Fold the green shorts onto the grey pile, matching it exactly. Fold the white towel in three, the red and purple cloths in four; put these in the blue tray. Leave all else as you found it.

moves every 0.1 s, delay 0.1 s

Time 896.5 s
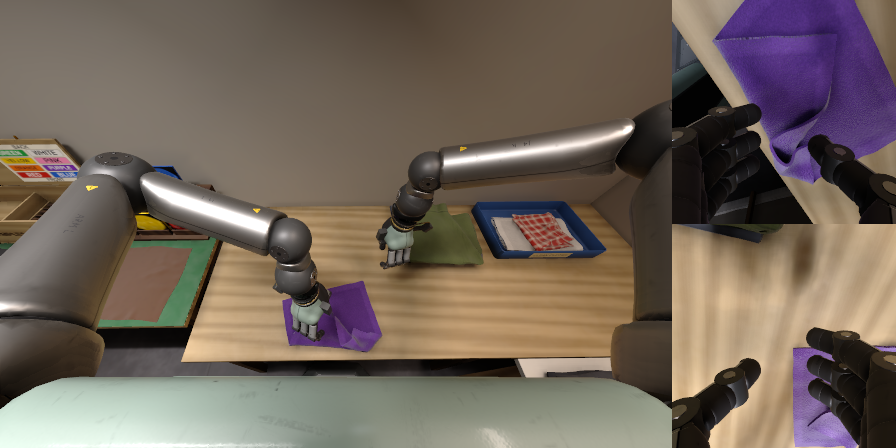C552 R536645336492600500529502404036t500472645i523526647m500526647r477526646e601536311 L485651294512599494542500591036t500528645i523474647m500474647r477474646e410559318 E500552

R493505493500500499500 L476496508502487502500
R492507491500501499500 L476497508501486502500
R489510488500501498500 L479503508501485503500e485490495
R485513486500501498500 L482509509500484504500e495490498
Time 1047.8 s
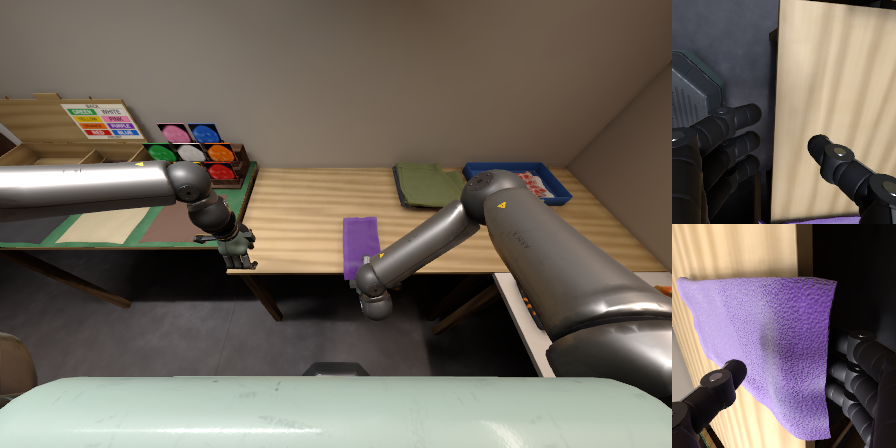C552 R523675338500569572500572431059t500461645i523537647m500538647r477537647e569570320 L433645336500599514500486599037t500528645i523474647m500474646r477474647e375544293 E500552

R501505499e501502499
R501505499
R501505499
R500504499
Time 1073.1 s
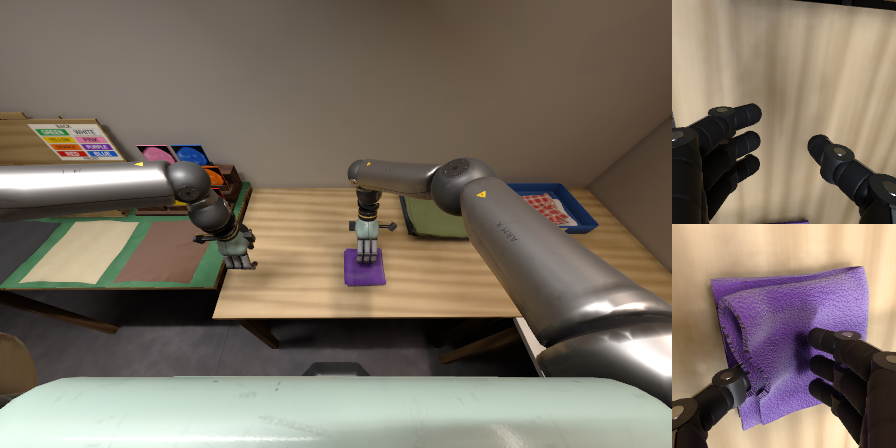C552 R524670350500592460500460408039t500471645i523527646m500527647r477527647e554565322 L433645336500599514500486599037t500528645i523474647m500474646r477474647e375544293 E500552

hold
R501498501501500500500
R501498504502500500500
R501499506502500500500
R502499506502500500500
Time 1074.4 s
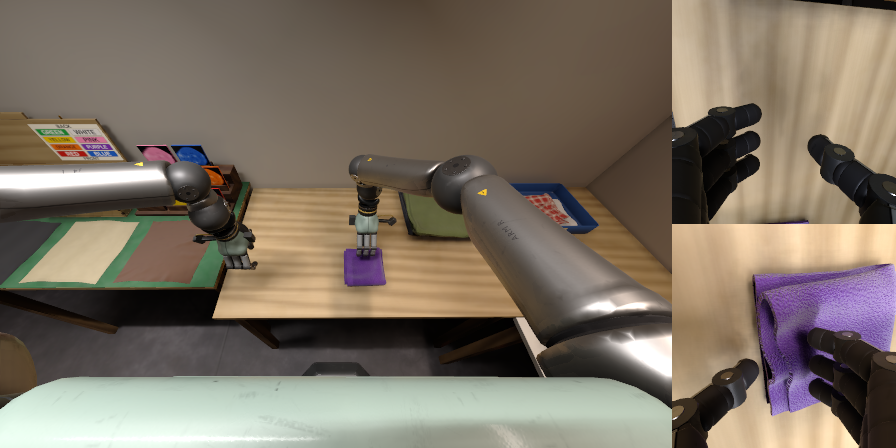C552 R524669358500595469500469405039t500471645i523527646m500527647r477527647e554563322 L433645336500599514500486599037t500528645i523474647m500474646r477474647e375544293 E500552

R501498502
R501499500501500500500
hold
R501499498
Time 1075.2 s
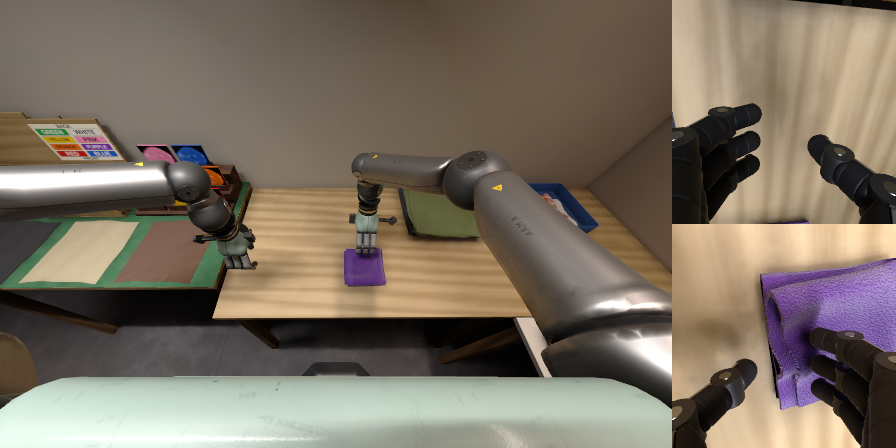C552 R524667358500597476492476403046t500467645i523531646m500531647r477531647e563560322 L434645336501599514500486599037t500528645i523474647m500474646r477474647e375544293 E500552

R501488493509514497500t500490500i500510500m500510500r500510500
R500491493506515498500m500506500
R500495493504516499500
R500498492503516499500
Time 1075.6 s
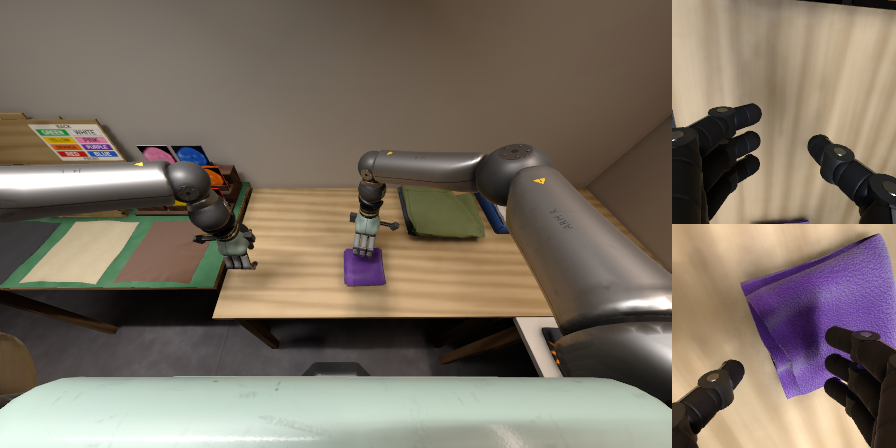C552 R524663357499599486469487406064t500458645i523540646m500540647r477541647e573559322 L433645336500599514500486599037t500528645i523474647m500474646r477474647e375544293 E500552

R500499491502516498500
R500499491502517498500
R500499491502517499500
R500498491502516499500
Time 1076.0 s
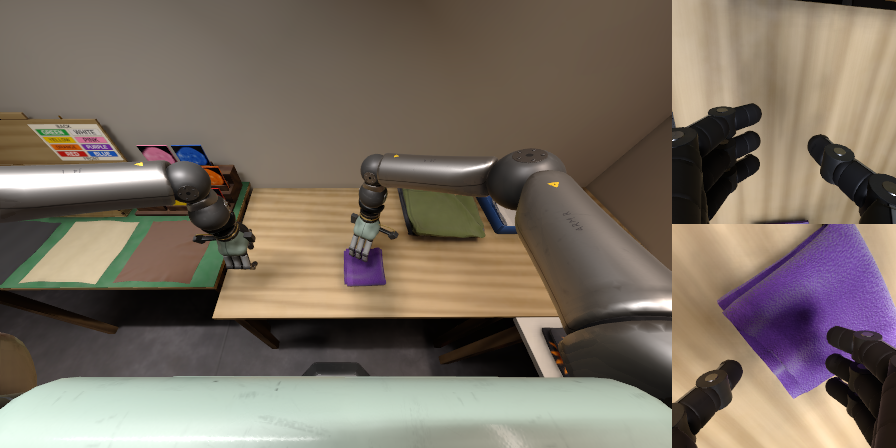C552 R523663353499600490446491416065t500458645i523541646m500540647r477541647e578560321 L433645336500599514500486599037t500528645i523474647m500474646r477474647e375544293 E500552

R501498492503516498500
R500498492503516498500
R500498492503516499500
R500498492502516499500
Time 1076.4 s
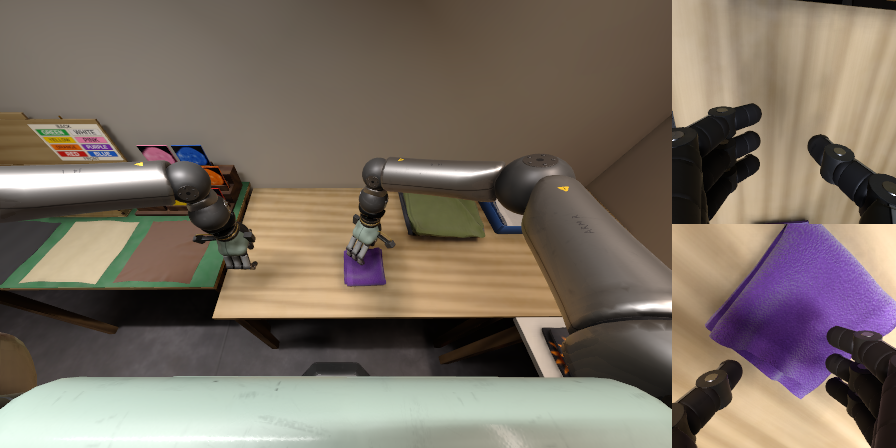C552 R523662350499600495427496431065t500458645i523541646m500540647r477541647e581562319 L433645336500599514500486599037t500528645i523474647m500474646r477474647e375544293 E500552

R500499491502516499500e503501499
R500501492502517499500
R500502493501516500500
R500503492501516500500
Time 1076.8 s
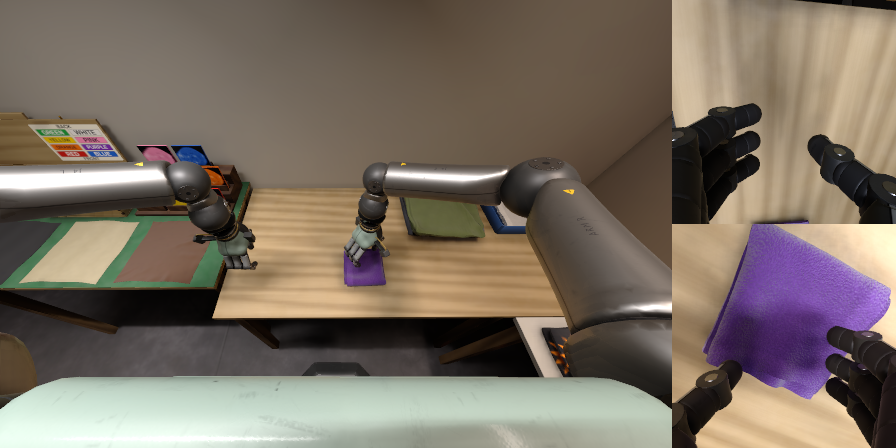C552 R523663348499600497413498451065t500458645i523541646m500540647r477541647e583563319 L433645336500599514500486599037t500528645i523474647m500474646r477474647e375544293 E500552

R501504492501516500500
R501504493501516501500
R500503493501516501500
R500503493501516500500
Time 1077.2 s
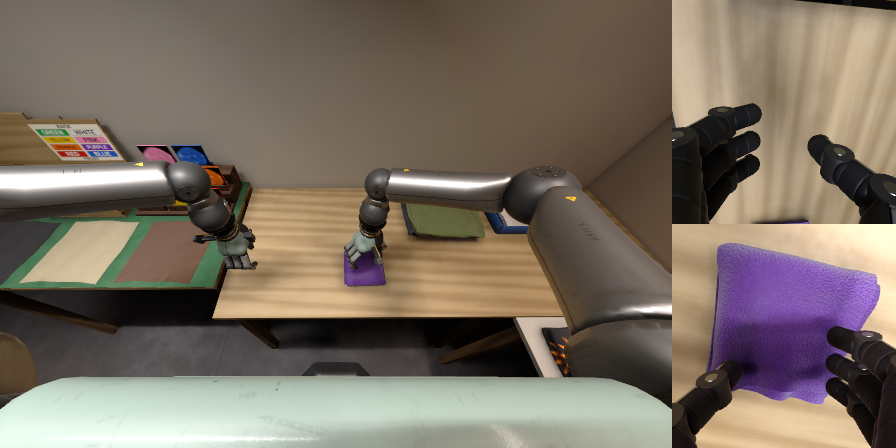C552 R523665345498600499404498474065t500458645i523541646m500540647r477541647e586566317 L433645336500599514500486599037t500528645i523474647m500474646r477474647e375544293 E500552

R500504492500516500500
R500504493501516501500
R500503493501515501500e503500499
R501501495500509500500e499497501
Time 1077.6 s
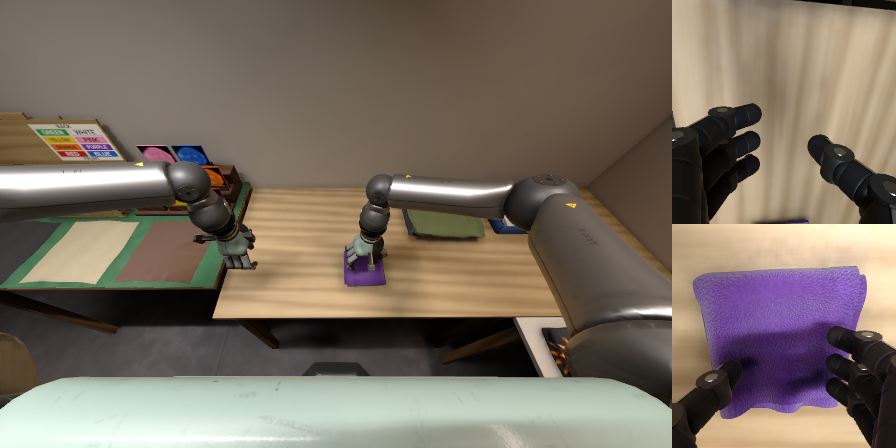C552 R522666342498600500400498497065t500458645i523541646m500540647r477541647e587568316 L433645336500599514500486599037t500528645i523474647m500474646r477474647e375544293 E500552

Re498498501
R500500499
hold
hold
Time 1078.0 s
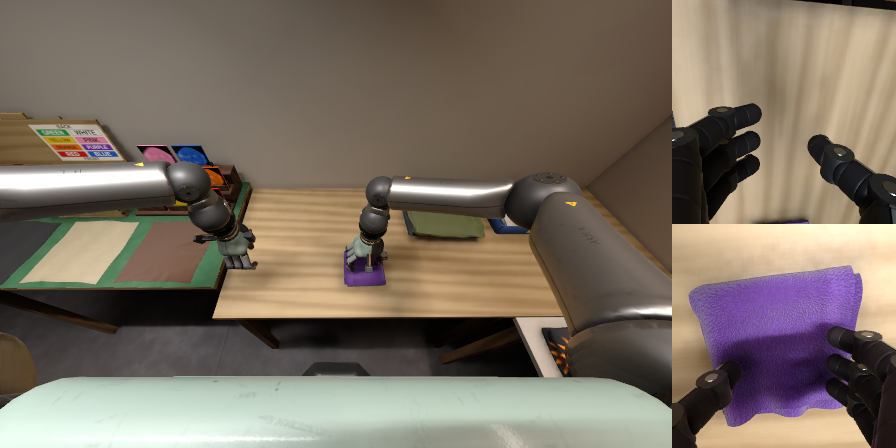C552 R522667342498600500400498500065t500458645i523541646m500540647r477541647e587568317 L433645336500599514500486599037t500528645i523474647m500474646r477474647e375544293 E500552

R501501499
R501504499
R501505499
R500505500
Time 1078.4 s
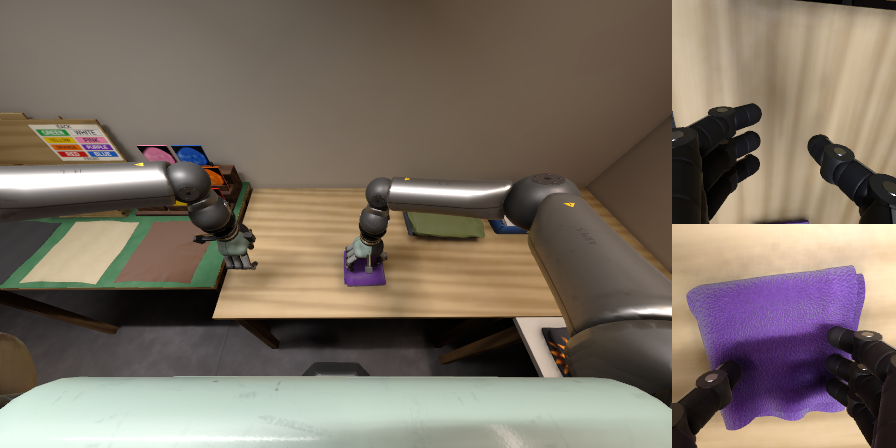C552 R523668342498600500400498500065t500458645i523541646m500540647r477541647e587569316 L433645336500599514500486599037t500528645i523474647m500474646r477474647e375544293 E500552

R500505500
R500505499
R501505499
R501505499
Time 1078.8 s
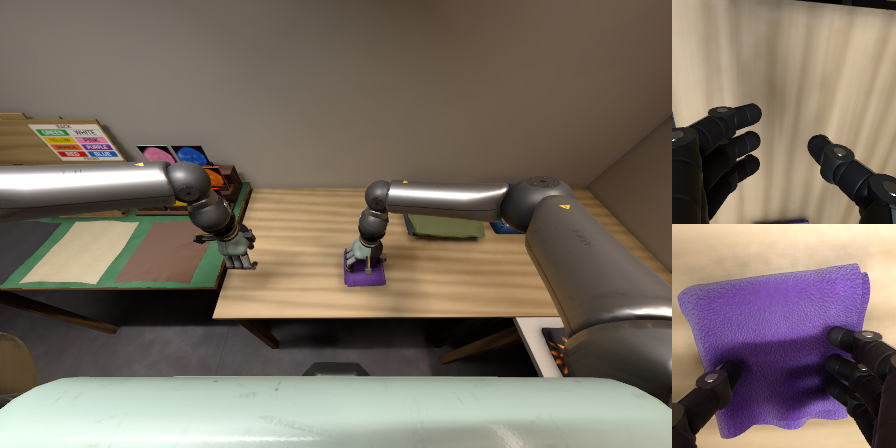C552 R522671342498600500400498500065t500458645i523541646m500540647r477541647e586570316 L433645336500599514500486599037t500528645i523474647m500474646r477474647e375544293 E500552

R501505499
R501504499
hold
R501498499
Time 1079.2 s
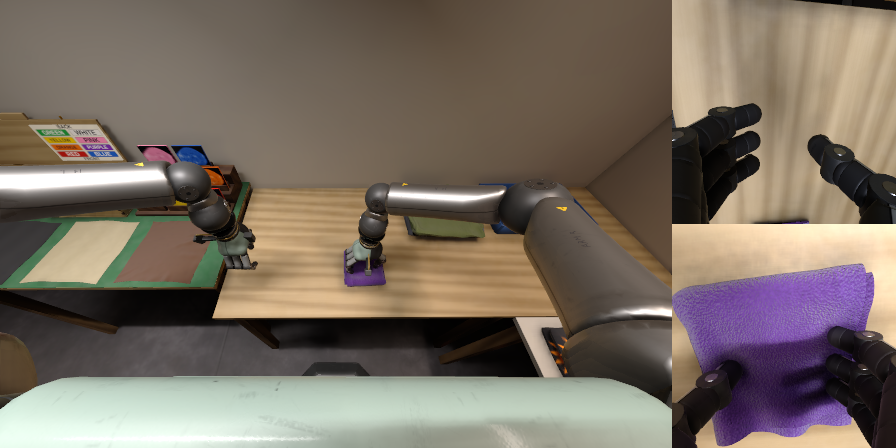C552 R522672342498600500400498500065t500458645i523541646m500541647r477541647e586571316 L433645336500599514500486599037t500528645i523474647m500474646r477474647e375544293 E500552

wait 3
R500500499
Rm500501500
R501500499501497500500i500499501
R501500498501492500500t500499501
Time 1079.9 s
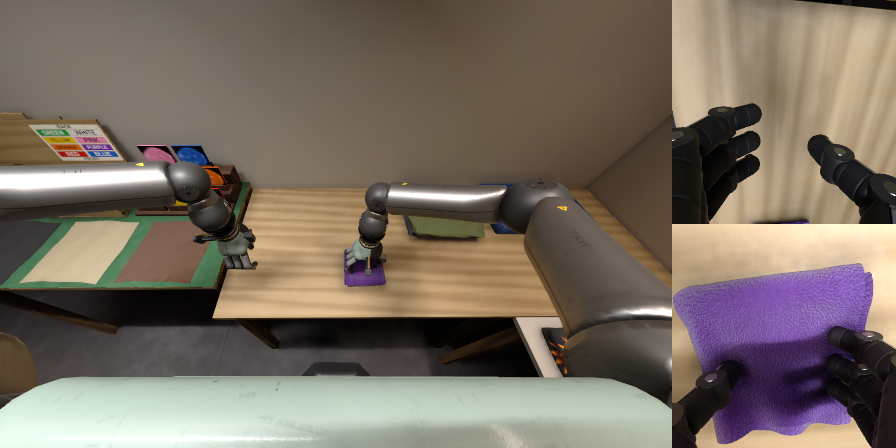C552 R522672342498600500400498499066t500458645i523541646m500541647r477541647e586571316 L433645336500599514500486599037t500528645i523474647m500474646r477474647e375544293 E500552

R501500497500488500500
R501500497500487500500i500499500
R501500498500487500500t500499500
R501500498500487500500
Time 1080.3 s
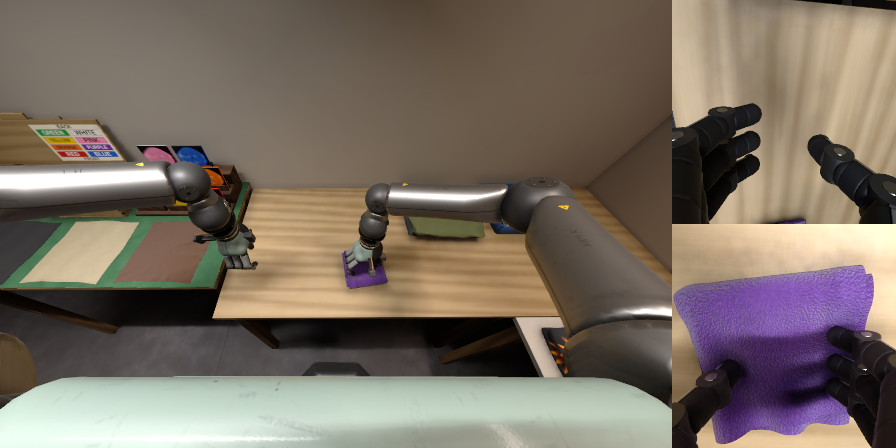C552 R523672341498600500402498482066t500457646i523541647m500541647r477541647e586570316 L433645336500599514500486599037t500528645i523474647m500474646r477474647e375544293 E500552

R501500497500487500500
R501500497500486500500
R501500497500486500500i500500499r500500499
R501500497500487500500t500500499
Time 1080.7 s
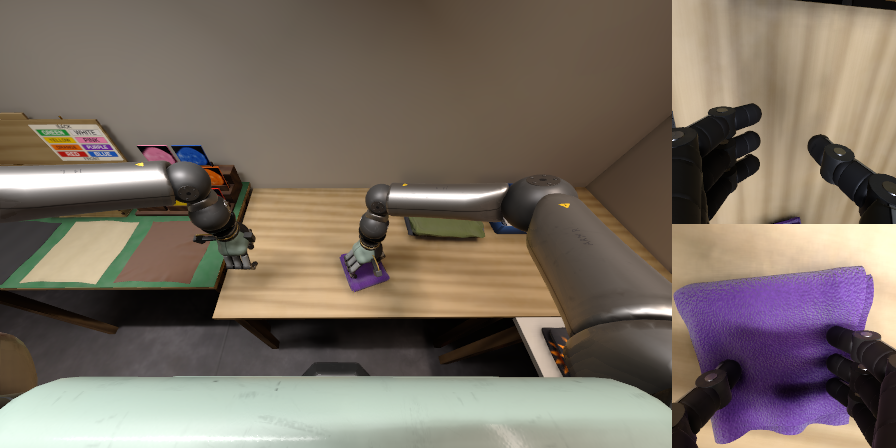C552 R523672341498600500407498463067t500457645i523541647m500541647r477541647e586569317 L433645336500599514500486599037t500528645i523474647m500474646r477474647e375544293 E500552

R501500497500487500500
R501500497500487500500
R501500497500487500500r500500501
R501500498500487500500
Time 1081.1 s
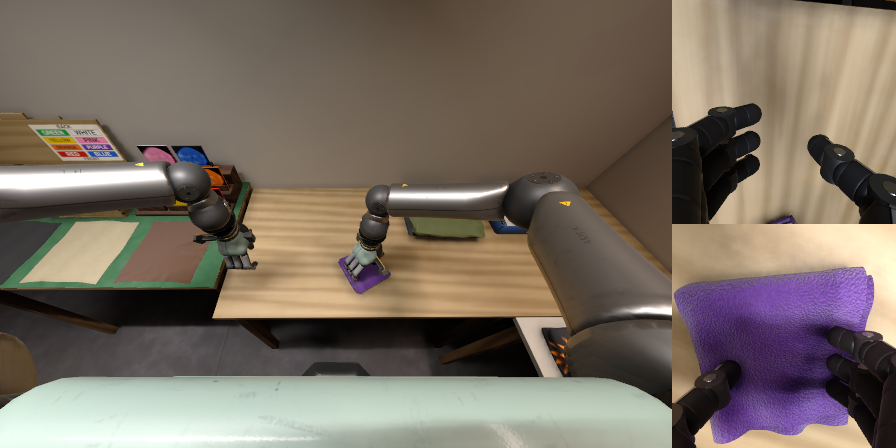C552 R523672340498600499416498446067t500457644i523541646m500541647r477541646e586568317 L433645336500599514500486599037t500528645i523474647m500474646r477474647e375544293 E500552

R501500498500487499500
R501500497500487499500
R501500497500487500500r500501500
R502500497500487500500t500501501i500500501
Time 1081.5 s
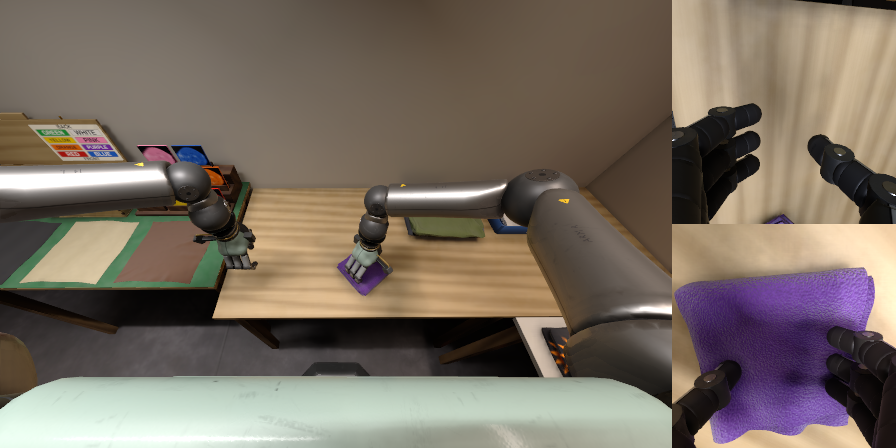C552 R523672339499600499428498431067t500457644i523541646m500541647r477540647e585567318 L433645336500599514500486599037t500528645i523474647m500474646r477474647e375544293 E500552

R502500497500487500500
R501500498500487500500
R500500498500486500500
R501500497500486500500
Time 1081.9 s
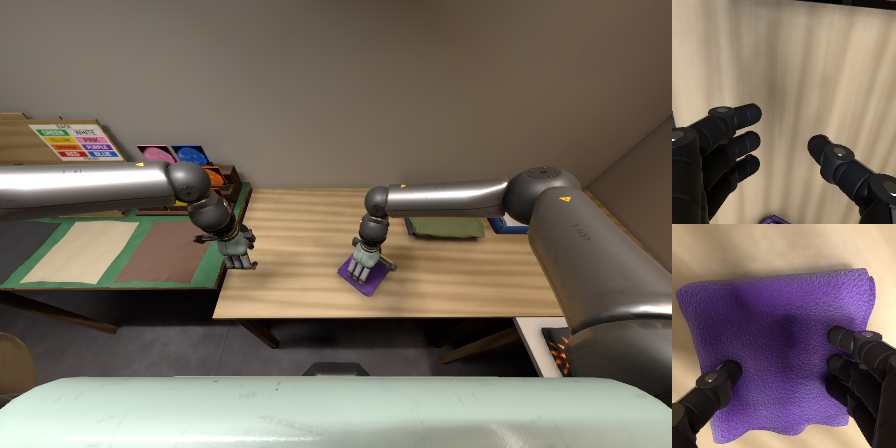C552 R523672338499600498443498418066t500458645i523541647m500541647r477541647e585565318 L433645336500599514500486599037t500528645i523474647m500474646r477474647e375544293 E500552

R501500497500487500500m500500499
R501500497500487500500
R501500497500487500500
R501500497500487500500t500499500
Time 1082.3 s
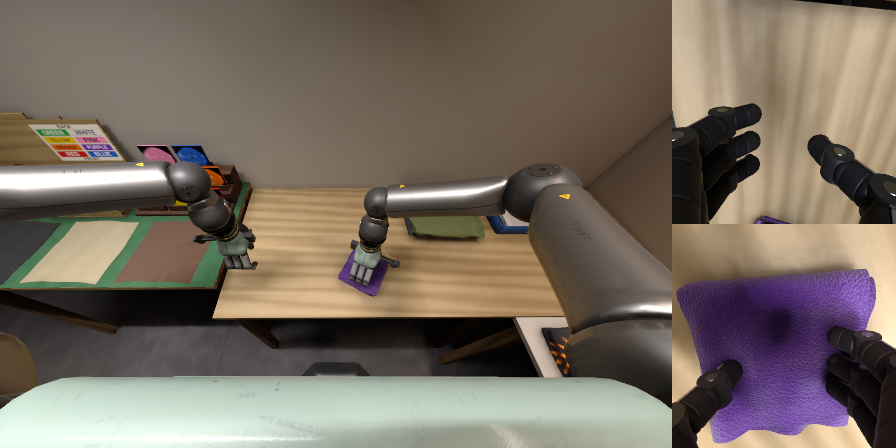C552 R523672338499600498461498408066t500458645i523541647m500541646r477541647e584564318 L433645336500599514500486599037t500528645i523474647m500474646r477474647e375544293 E500552

R501500497500487500500m500500501
R501500498500487500500
R501500498501487500500
R501500497501487500500i500500499r500501500
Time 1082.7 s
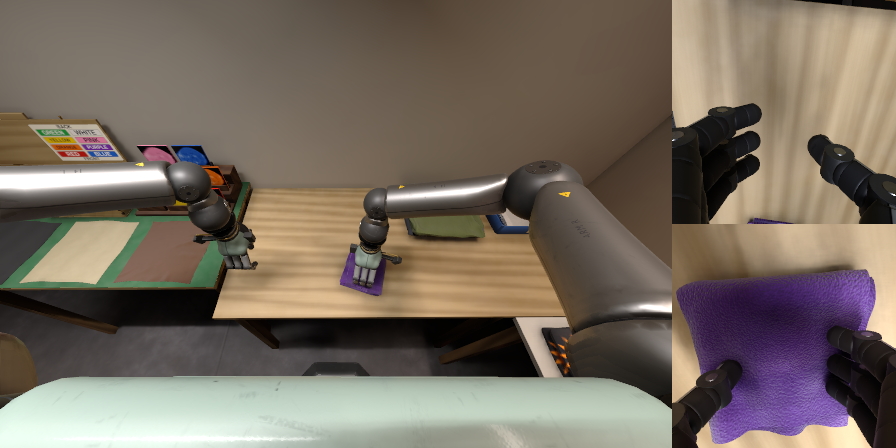C552 R523672337500600498479498402066t500457645i523541647m500541646r477541647e584563319 L433645336500599514500486599037t500528645i523474647m500474646r477474647e375544293 E500552

R501500497500487500500
R501500497500487500500
R501500498500490500500
hold
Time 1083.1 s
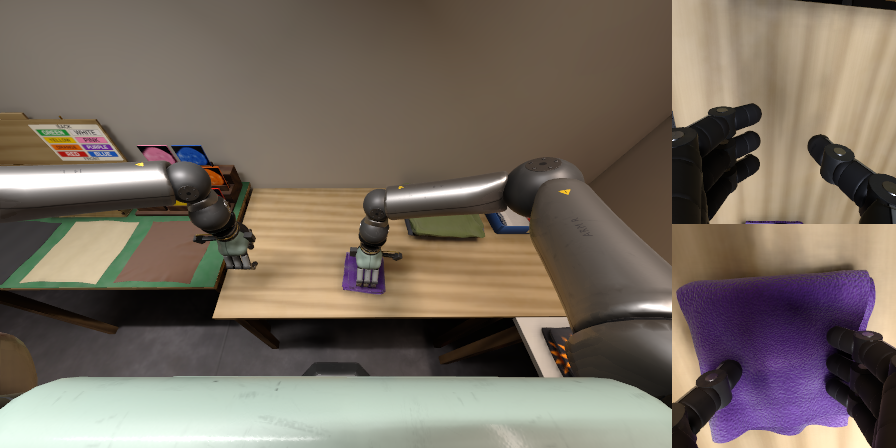C552 R524672336500600498498498400066t500457645i523541646m500541647r477541647e584562319 L433645336500599514500486599037t500528645i523474647m500474646r477474647e375544293 E500552

hold
R501500499500499500500t500499499
R501500498500494500500
R501500497500490500500i500500501
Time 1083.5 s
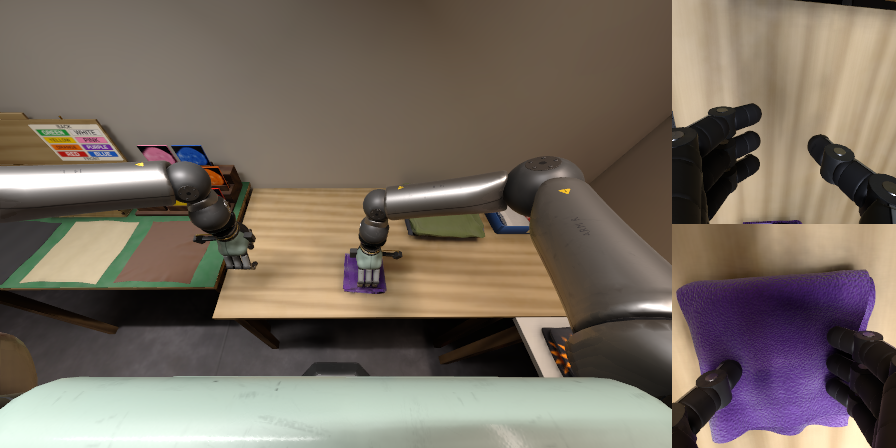C552 R524672336500600498502498400066t500457645i523541646m500541647r477541647e584562319 L433645336500599514500486599037t500528645i523474647m500474646r477474647e375544293 E500552

R501500496500488500500
R501500496500487500500
R501500496500487501500
R501500496500487501500
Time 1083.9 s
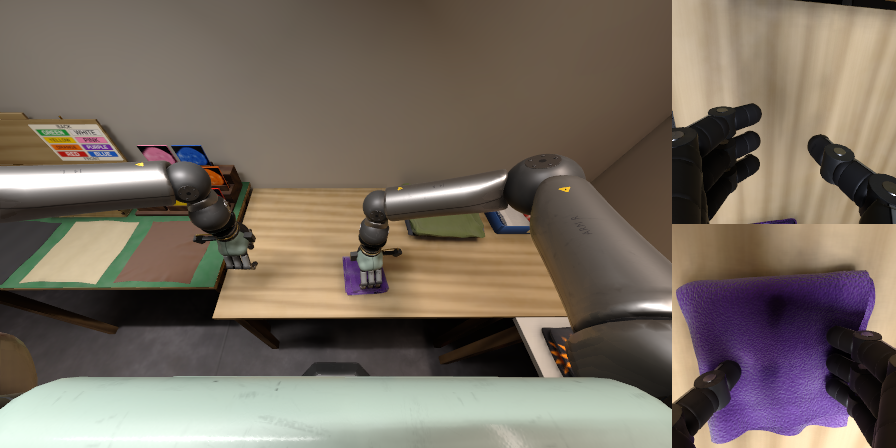C552 R524672335501600498520498402066t500457644i523541647m500541647r477541647e583560319 L433645336500599514500486599037t500528645i523474647m500474646r477474647e375544293 E500552

R501500496500487500500t500500501
R501500496500487500500r500502501
R501500496500487500500
R501500496500488500500t500501501
